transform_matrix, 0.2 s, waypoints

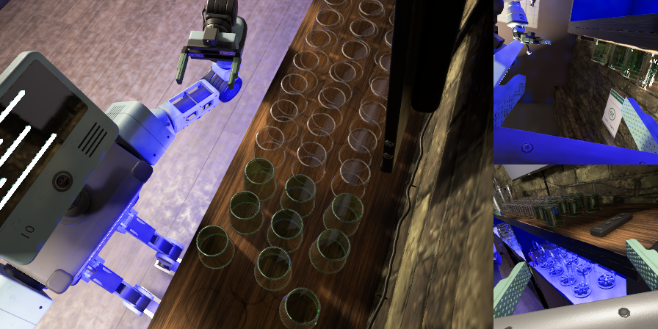R 301 -354 1399, 55 84 -7, 84 -54 2, 110. L 241 366 1378, 34 -94 -7, 94 34 4, 110. Camera 627 -81 2075, -25 39 -89, 87 49 -3
right matrix: 0.019 0.838 0.545 0.301 0.068 -0.545 0.836 -0.354 0.997 0.021 -0.067 1.399; gripper: 0.110
left matrix: 0.014 0.940 0.340 0.241 0.079 0.338 -0.938 0.366 -0.997 0.040 -0.069 1.378; gripper: 0.110

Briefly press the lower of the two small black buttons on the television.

right matrix: 0.022 0.838 0.546 0.303 0.068 -0.546 0.835 -0.354 0.997 0.019 -0.069 1.398
left matrix: 0.011 0.940 0.341 0.243 0.079 0.339 -0.938 0.366 -0.997 0.037 -0.070 1.377
